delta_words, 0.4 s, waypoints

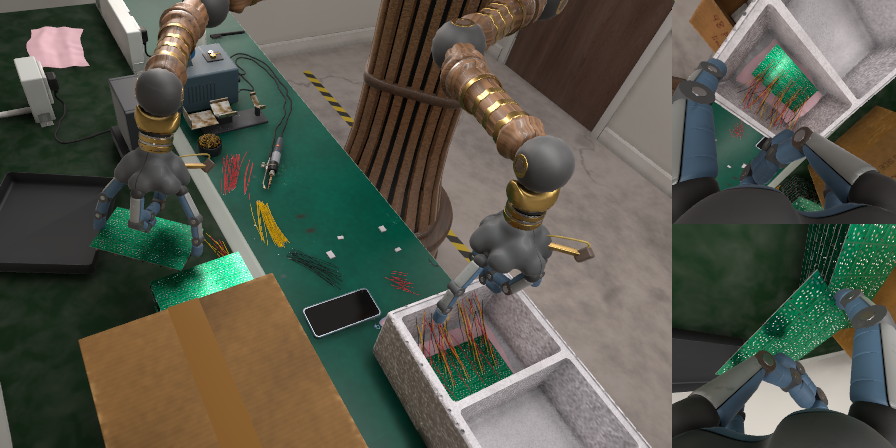R -256 808 647, -9 91 -40, -20 -41 -89, 0, tips 0 34 116, 100 0 182, 0 -6 142, -100 0 182. L 384 718 506, 7 99 -14, 43 -16 -89, 0, tips 0 -34 116, 109 0 180, 0 5 142, -110 0 179. Camera 962, 11 74 66, 99 -14 0

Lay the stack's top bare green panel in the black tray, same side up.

R left 50 down 6 away 30 cw 17t500500504i485500503m500492489r516500503 L right 0 open 1t500501504i500500500m500508489r501500500
